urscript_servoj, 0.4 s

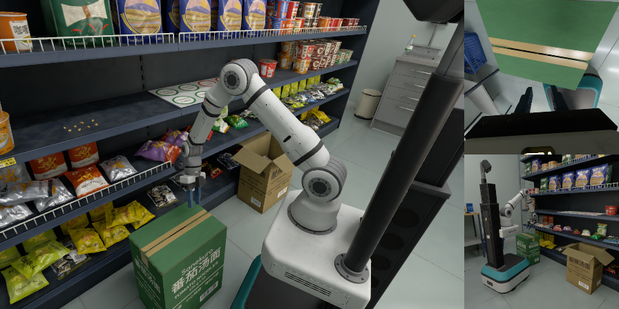R joints 5 48 108 26 45 -21, 505 33 596, -27 34 -90, -15 -94 -31, 36. Torso joints 310. Base. Camera 70 710 1330, 33 -79 -52, -90 -43 8
servoj([0.0821, 0.8359, 1.8864, 0.4550, 0.7902, -0.3609])
rq_move(171)
set_torso([0.310])
set_base([0.000, 0.000, 0.0000])

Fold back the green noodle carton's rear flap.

servoj([0.4695, 1.1093, 1.7418, 0.8502, 1.0485, -0.9977])
rq_move(254)
set_base([0.000, 0.000, 0.0001])
